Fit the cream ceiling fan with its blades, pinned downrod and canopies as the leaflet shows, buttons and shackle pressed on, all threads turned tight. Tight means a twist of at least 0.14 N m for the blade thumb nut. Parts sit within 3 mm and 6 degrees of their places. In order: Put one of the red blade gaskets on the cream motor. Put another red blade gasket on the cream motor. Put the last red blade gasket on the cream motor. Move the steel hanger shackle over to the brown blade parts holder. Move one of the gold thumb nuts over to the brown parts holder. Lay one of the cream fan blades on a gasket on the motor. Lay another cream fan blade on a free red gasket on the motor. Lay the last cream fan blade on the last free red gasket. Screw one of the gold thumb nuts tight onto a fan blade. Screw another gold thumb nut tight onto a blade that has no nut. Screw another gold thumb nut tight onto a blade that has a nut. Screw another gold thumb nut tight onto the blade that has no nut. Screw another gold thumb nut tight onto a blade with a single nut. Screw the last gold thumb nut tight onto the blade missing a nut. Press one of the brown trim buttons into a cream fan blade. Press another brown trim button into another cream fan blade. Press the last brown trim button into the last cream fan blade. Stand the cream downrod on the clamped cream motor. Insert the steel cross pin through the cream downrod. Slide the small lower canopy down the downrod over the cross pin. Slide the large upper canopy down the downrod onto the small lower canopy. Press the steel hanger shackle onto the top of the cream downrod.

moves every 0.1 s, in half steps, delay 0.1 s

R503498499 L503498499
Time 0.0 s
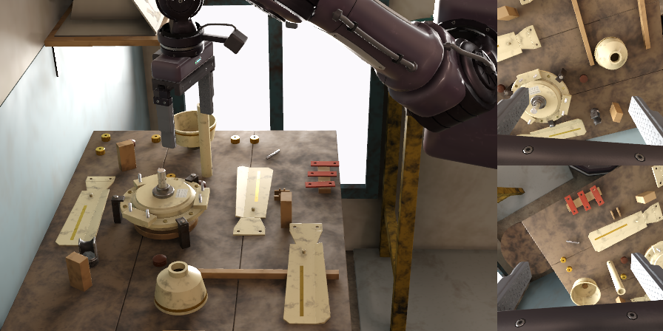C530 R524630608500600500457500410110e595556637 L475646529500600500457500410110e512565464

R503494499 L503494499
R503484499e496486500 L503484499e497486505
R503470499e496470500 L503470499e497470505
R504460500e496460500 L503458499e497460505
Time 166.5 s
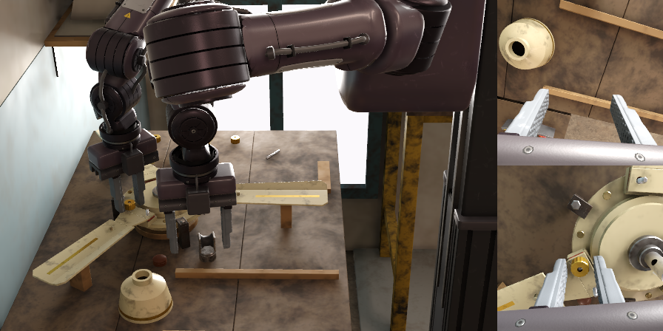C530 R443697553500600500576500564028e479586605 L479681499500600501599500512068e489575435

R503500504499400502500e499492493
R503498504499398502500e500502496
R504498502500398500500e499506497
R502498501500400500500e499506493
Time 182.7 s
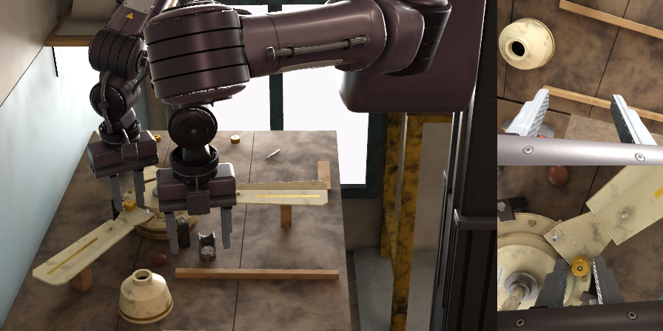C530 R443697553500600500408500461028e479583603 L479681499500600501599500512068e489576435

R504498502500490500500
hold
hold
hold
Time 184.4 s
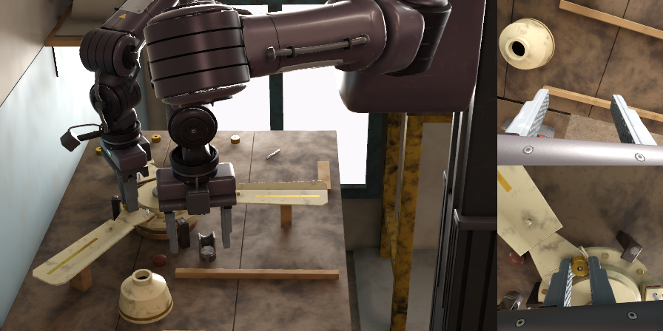C530 R444697553501600500463500593017e480597609 L479681499500600501599500512068e489576434

R501498503502602501500
R501498503502600501500
R501498503502602501500e504514500
R501498503500602500500e498500495
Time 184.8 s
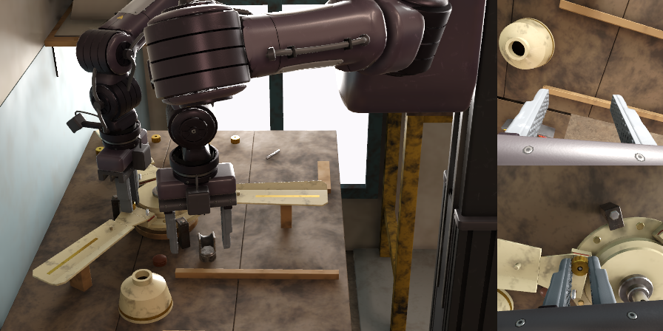C530 R444697553501600500539500592017e482603611 L479681498500600501599500512068e489576434

R501498503502600501500
R501496503502600501500e498500495
R501496503500602500500e499498497
R503496504500602500500e497498494
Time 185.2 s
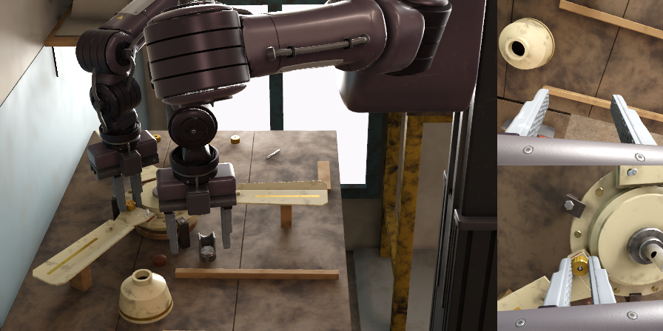C530 R443697553500600500588500547017e482603611 L479681498500600501599500512068e489576435

R503496504502602501500e498500495
R503496504502598501500e496496491
R504498502500574500500
R503498499500462500500e500504496
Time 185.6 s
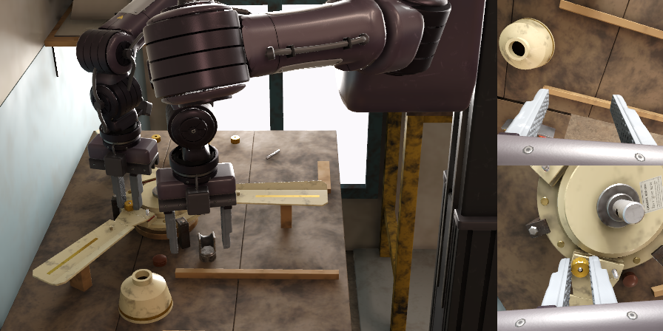C530 R443697554500600500595500467019e482603611 L479681499500600501599500512068e489576435

R502498501500438500500
hold
hold
hold
R502498501500526500500
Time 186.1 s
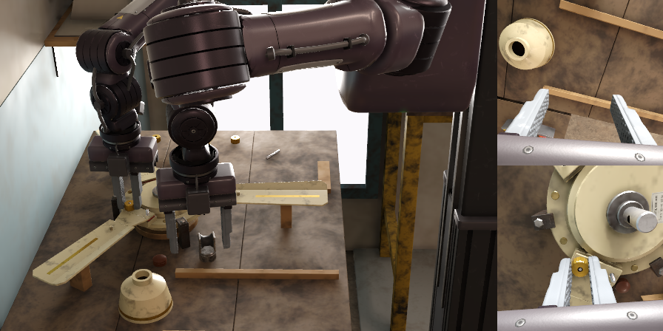C530 R443697553500600500599500490018e482604611 L479681499500600501599500512068e489576435

R502498501500554500500e499494497
R502498501499580502500
R502498501499594502500e499500497
R503498504500576500500
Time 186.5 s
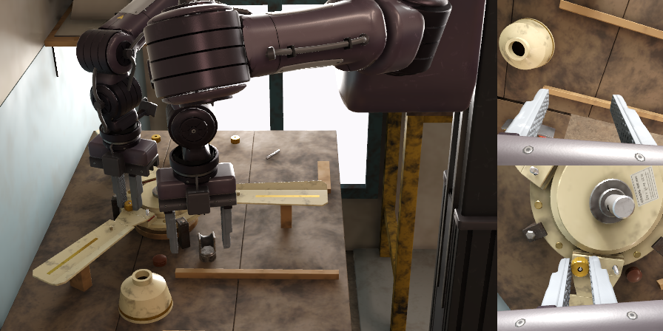C530 R443697553500600500589500455019e482604611 L479681499500600501599500512068e489576435

R503498504500550500500
R502498501500538500500
R502500501500536500500e498502492
R504498502500496500500
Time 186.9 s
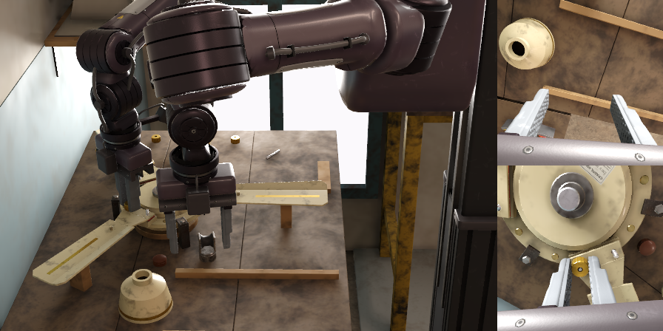C530 R443697553500600500561500421018e482605611 L479681499500600501599500512068e489575435

hold
hold
hold
hold
R502498501500500500511
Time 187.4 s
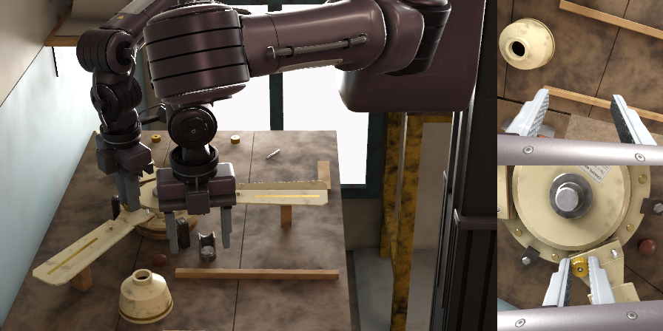C530 R444697553500600500563500422018e482604611 L479681499500600501599500512068e489576435

hold
hold
hold
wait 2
R504484502
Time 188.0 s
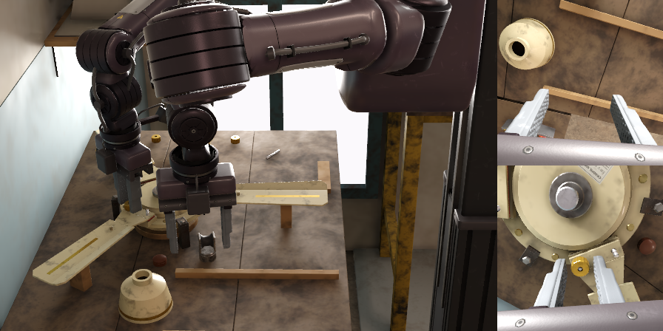C530 R443697553500600500563500422029e482604611 L479681499500600501599500512068e489576435

R505468503e497474505
R510454510e494450511
R524444520e498438524
R544446537e509434546
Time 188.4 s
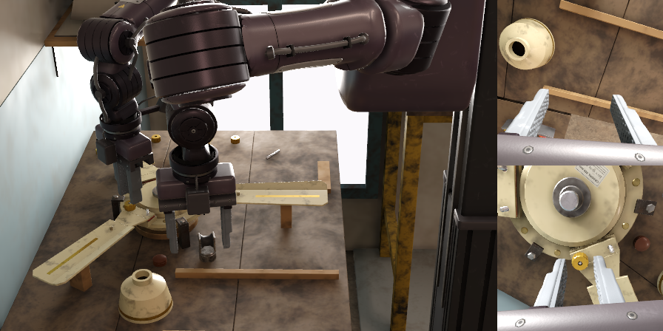C530 R444691554500600500563500422029e481598613 L479681499500600501599500512068e489575435

R564456555e519426561
R581470569e532440574
R591482579e546466584
R594488583
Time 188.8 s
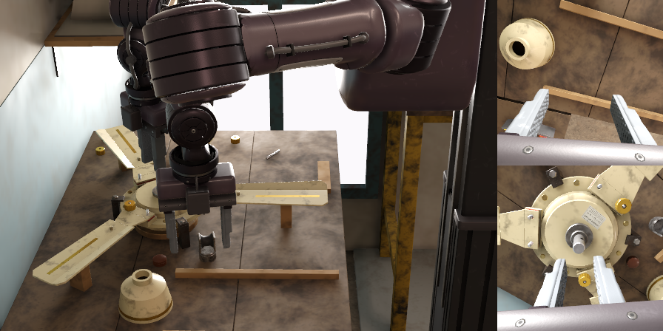C530 R455681563500600500563500422029e486583627 L479681498500600501599500512068e489575435

R591490584
R584494589
R577494594
R564496601
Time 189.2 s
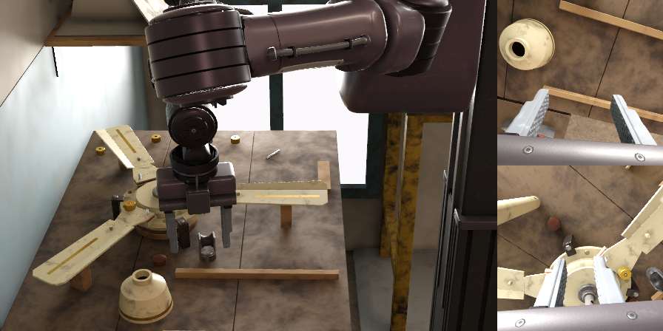C530 R477679584500600500563500422029e501581647 L479681499500600501599500512068e489576434

R549498606500500500500
R530502612
R511506613
R498508604
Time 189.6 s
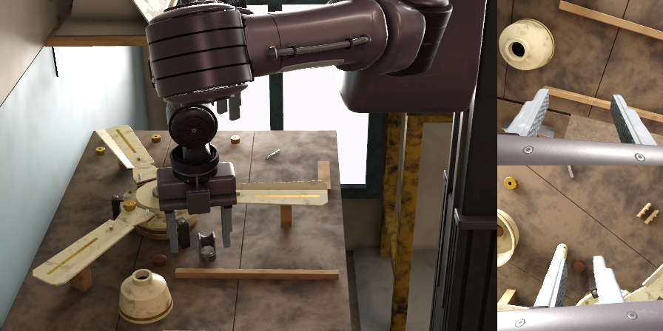C530 R487679608499600499563500422029e528584664 L479681499500600501599500512068e489576434

R494508586
R494504558
R495502534
R499500515
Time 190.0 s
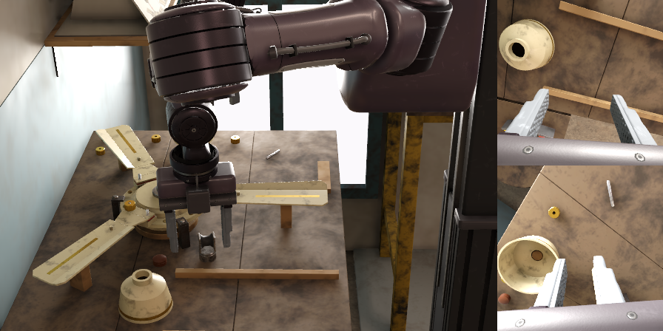C530 R487681627500600499563499422029e543587668 L479681499500600500599500512068e489576435

hold
hold
hold
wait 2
R503498495
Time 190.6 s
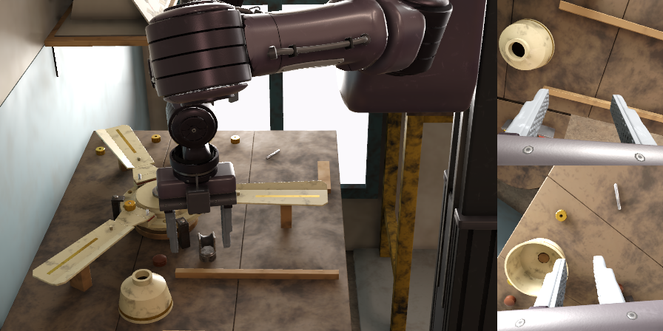C530 R486681629500600500563500422029e544587668 L479681499500600500599500512068e489576435

hold
R502498496
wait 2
R501500498
Re489488499 Le495496504
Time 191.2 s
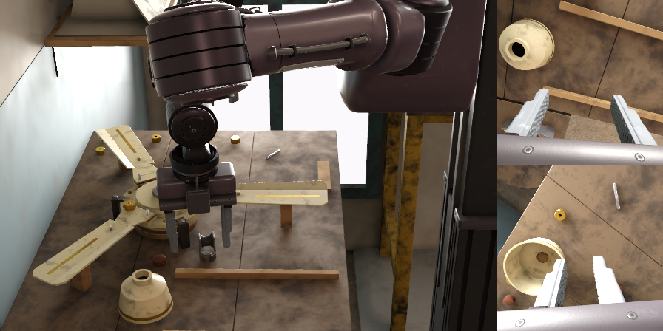C530 R486681628500600500563500422029e543587668 L479681499500600500599500512068e489576435

Re489480499 L501502498e493492505
Re488476498 L501502498e492490507
Re488476498 Le493488505
Re487478500 L503498499
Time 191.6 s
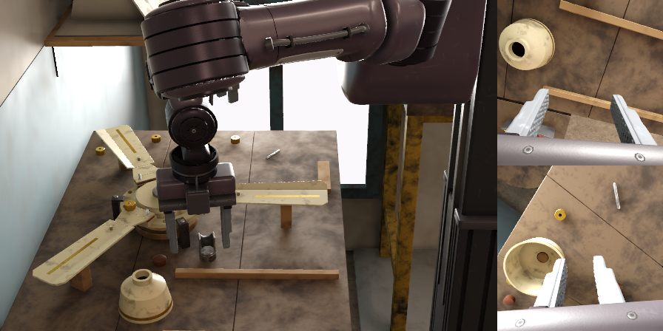C530 R486681628500600500563500422029e542584668 L479681499500600500599500512068e488574435

Re488482501
R503496499
hold
hold
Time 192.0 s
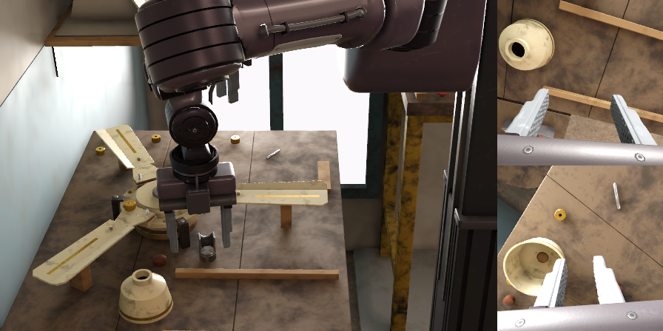C530 R486681628500600500563500422029e541580667 L479681499500600500599500512068e487572436

R501498498
hold
hold
B493500500
B478501500
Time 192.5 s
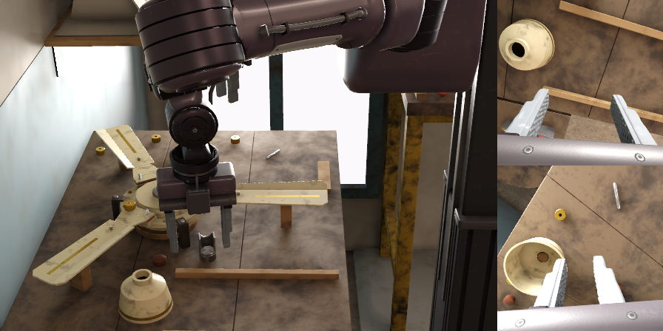C530 R486681628500600500563500422029e541580667 L479681499500600500599500512068e487572436

B463502499
B455502499
B455502499
B463501500
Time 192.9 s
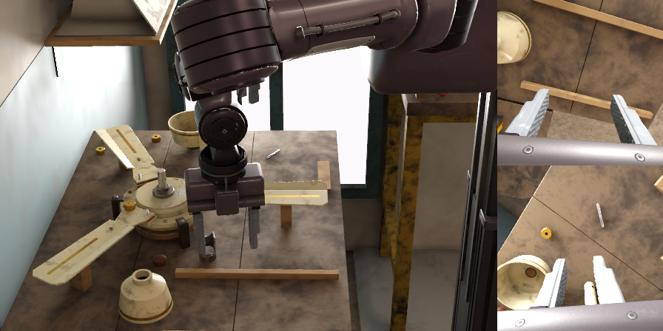C530 R500681627500600500563500422029e556581666 L492681498500600500599500512068e501572435

B479501500
hold
hold
hold
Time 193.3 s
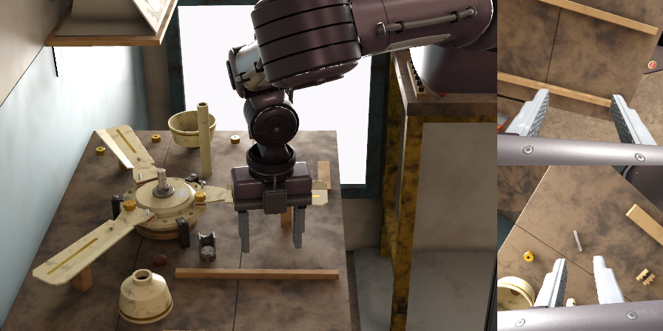C530 R512680626499600500563500422029e565580665 L505680497499600500599501512068e511572434

hold
hold
hold
hold
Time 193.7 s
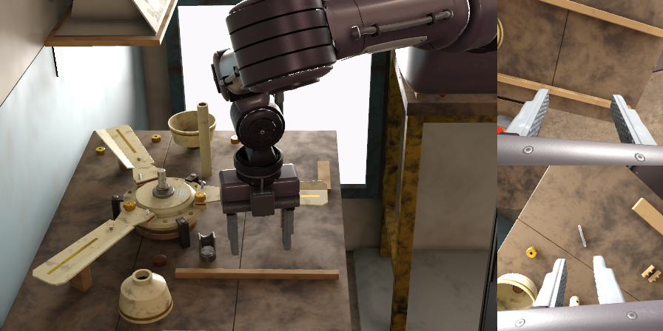C530 R510681626500600500563500422029e565581665 L502681497500600500599500512068e511572434

hold
hold
hold
R498502504500492500505
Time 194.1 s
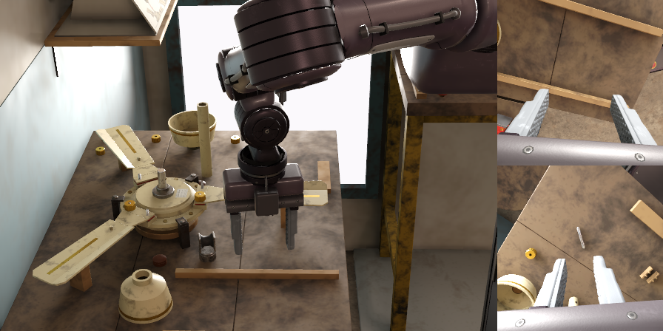C530 R510681626500600500563500422029e565580665 L503681497500600500599500512068e511572434

R491508509500480500500
R478518515500462500500
R464528524500446500500
R453534529500434500500
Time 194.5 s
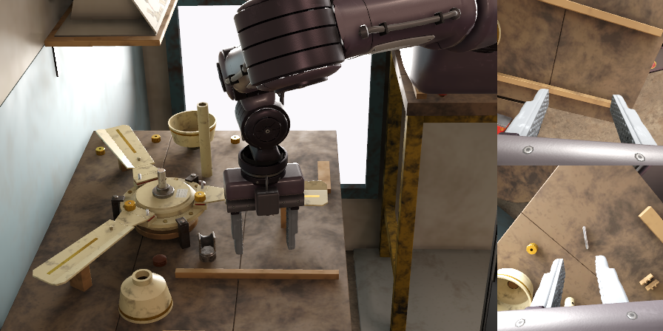C530 R507683628500600500574500433034e562581665 L503681497500600500599500512068e511572434

R449538531502426501500
R449540531501422503500
R452540531499426502500
R461538526500440500500
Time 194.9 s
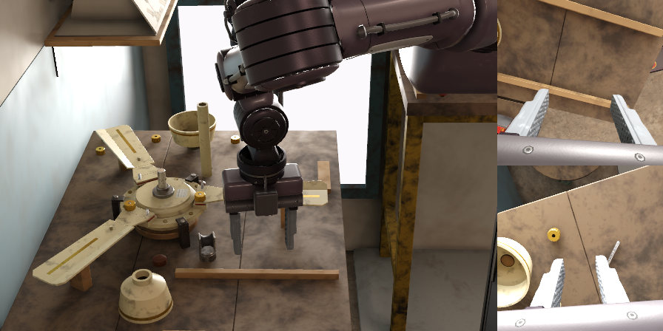C530 R496692636500600500598500482034e552582662 L502681497500600500599500512068e511572434

R471536521502454501500
R483530511502470501500e477522488
R493520505502486501500e492522493
R500508500499496502500e493510496
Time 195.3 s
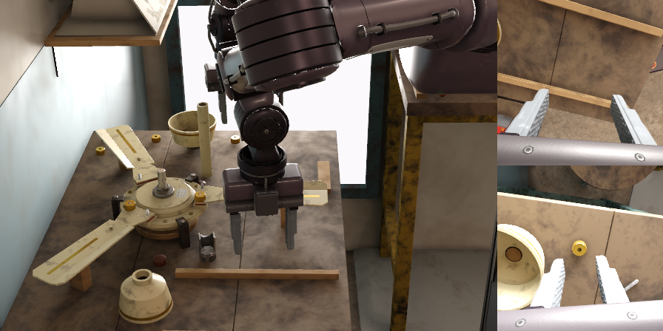C530 R488701640500600500598500518034e544585658 L503681497500600500599500512068e511572434

R503500499e496500498
Re496500498
hold
R501500498
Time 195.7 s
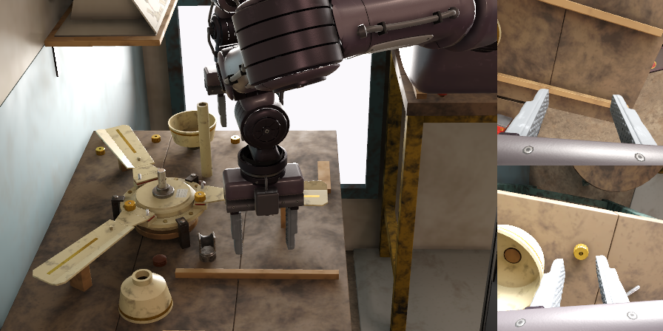C530 R488702641500600499598500520034e545586658 L503681497500600500599500512068e511572434

R502512496
R504526497503500499500
R504530497
R504530497
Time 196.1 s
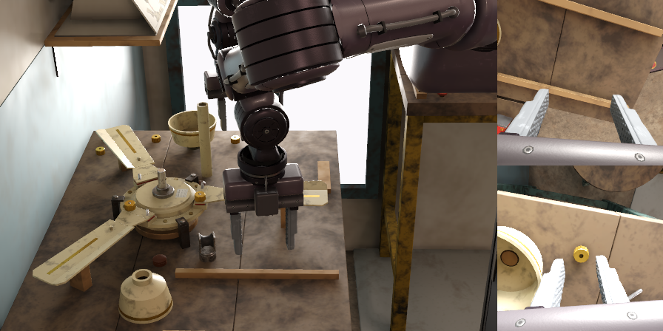C530 R488705641500600500598500520034e543587657 L503681497500600500599500512068e511572434

R503528499
R504524497
R504514497
hold
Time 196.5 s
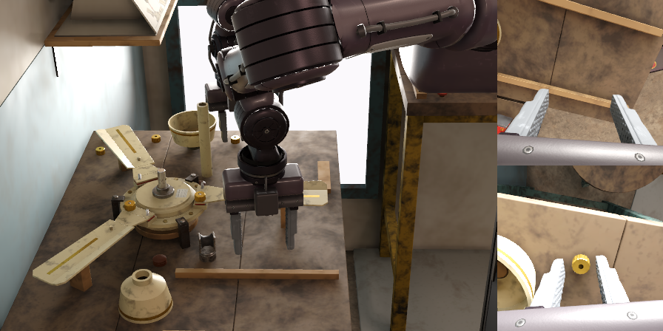C530 R489712641500600500598499520034e541591656 L503681497500600500599500512068e511572434

hold
R501498498500500500477
hold
hold
hold
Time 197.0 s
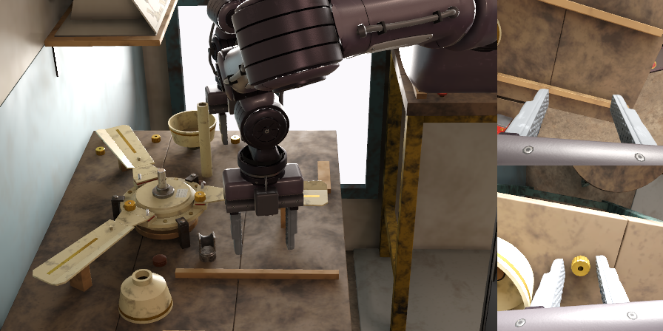C530 R488713640500600500598499520034e540591655 L503681497500600500599500512068e511572434

hold
hold
hold
hold
R504488497500498500500
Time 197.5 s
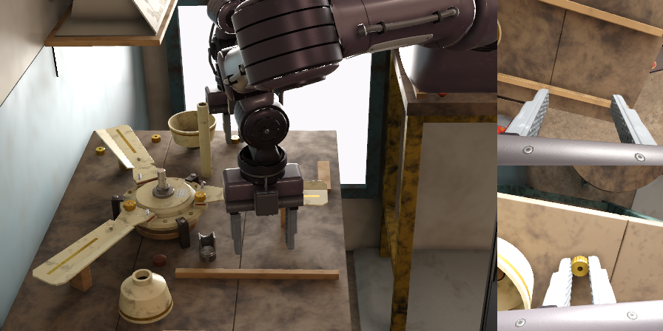C530 R488713640500600500598499520017e540591655 L503681497500600500599500512068e511572434

R504476493500496500490
R505464478500486500500
R510452460500476500500
R517442439500462500500
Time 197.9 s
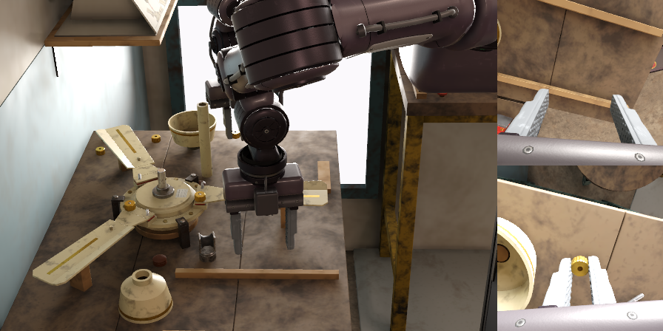C530 R489707637500600500596500528017e542589656 L503681497500600500599500512068e511572434

R521438420500448500500
R518440408500440500500
R512444397500434500500e466476484
R502452392500430500500e447478471
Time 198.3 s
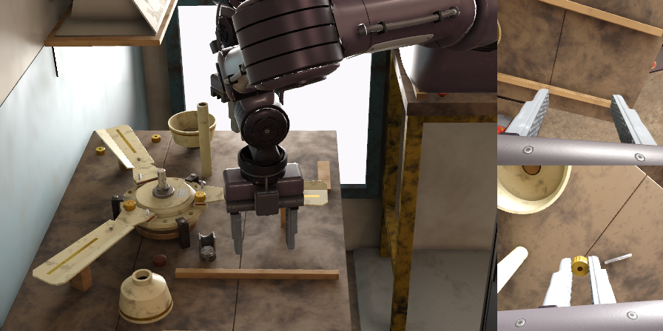C530 R493694619500600500577500564017e543584657 L503681497500600500599500512068e511572434

R491460391500428500500e433482457
R479470388498426499500
R470480388498424499500
R460490389500424500500
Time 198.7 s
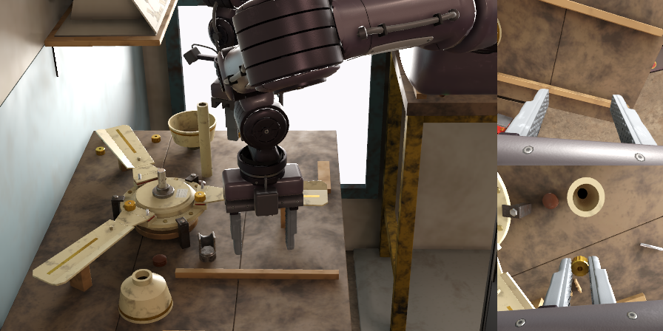C530 R490687598500600500537500593017e529580649 L503681497500600500599500512068e511572434

R453494393500426500500
R447498396500428500500e431494401
R438500400497428501500e440492392
R429502409497428501500
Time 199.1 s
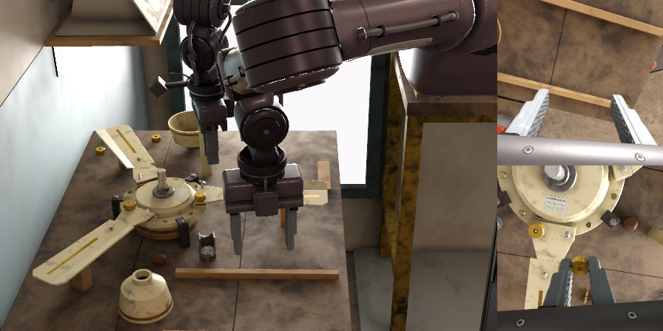C530 R480685574500600500480500598017e512578628 L503681497500600500599500512068e511573434

R424504418499430502500
R422510430499436502500
R424514443499444502500
R437516457499458502500
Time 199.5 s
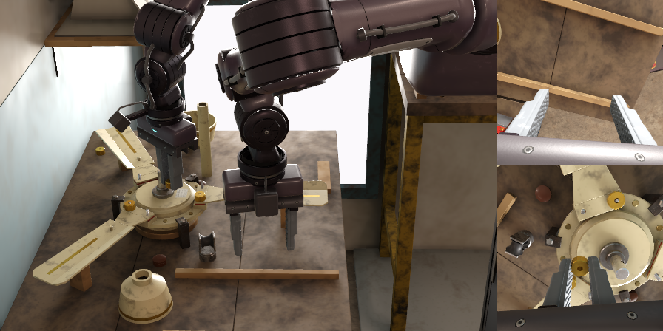C530 R460688553501600500429501570017e503579604 L503681496500600501599500512068e511572434

R456518472499472502500
R478518486499484502500
R492512498499492502500
R501506503
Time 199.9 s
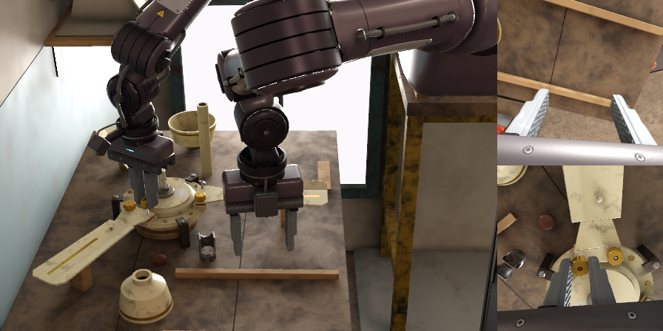C530 R452692547500600499417501555017e502583590 L503681496500600501599500512068e511572434

hold
hold
hold
hold
R503498504
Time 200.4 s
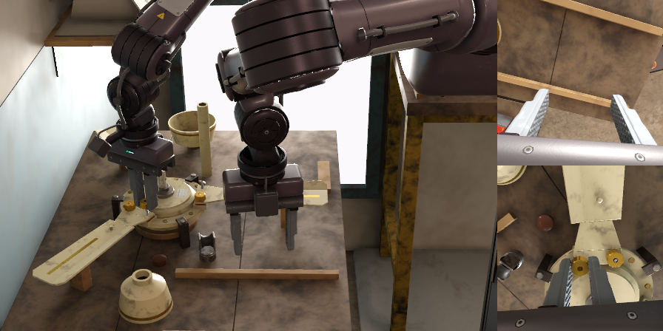C530 R452692547500600499416500555017e502584589 L503681496500600501599500512068e511572434

R503498506
hold
hold
hold
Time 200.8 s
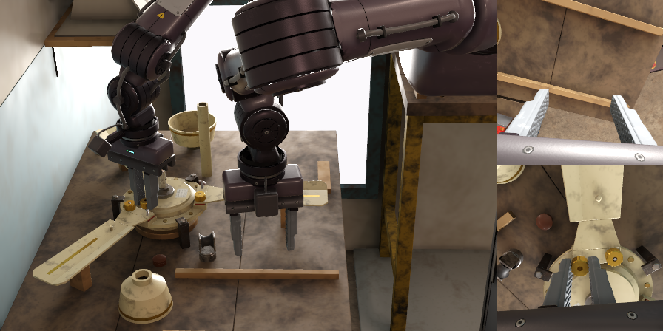C530 R452692548500600499416500555017e502584590 L503681496500600501599500512068e511572434

R503498504
R504500505502500501500
hold
R504502502
R504506502
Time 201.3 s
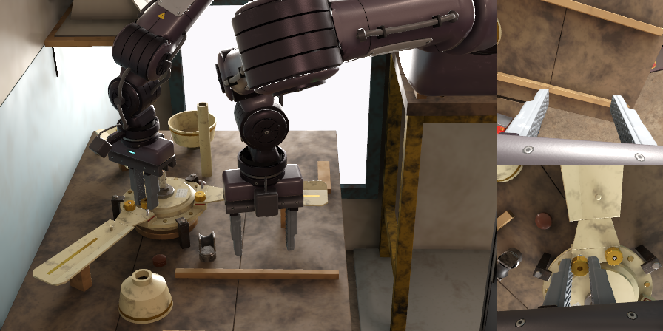C530 R452693548500600500416500555017e502584589 L503681496500600501599500512068e511572434

R504508502
R503508504
R503508504
R504508502
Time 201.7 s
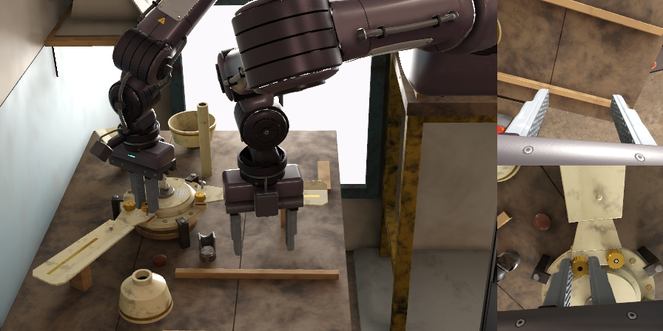C530 R452695548500600500416500555017e502585589 L503681496500600501599500512068e511572434

R504508502
R504506502
hold
R504498502
hold
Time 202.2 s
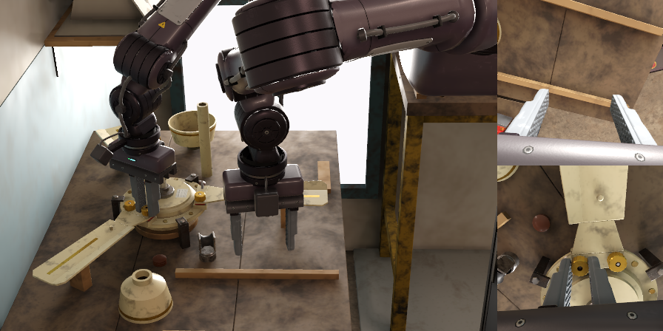C530 R452696548500600500416500555017e502586588 L503681496500600501599500512068e511572434

hold
hold
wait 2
R503498504500524500500
R503498504500552500500
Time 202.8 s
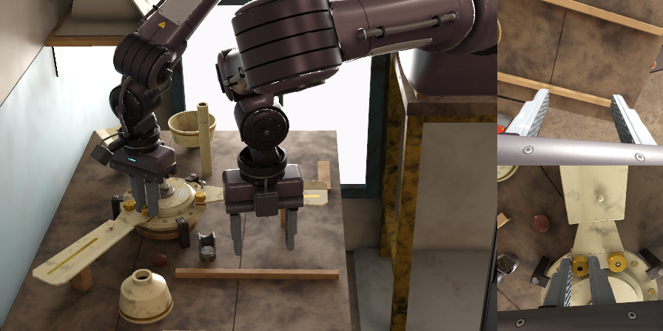C530 R452696548500600500418500557017e502586588 L503681496500600501599500512068e511572434

R503498504500578500500
R503498504500596500500
R503498504500602500500
R503498504500604500500
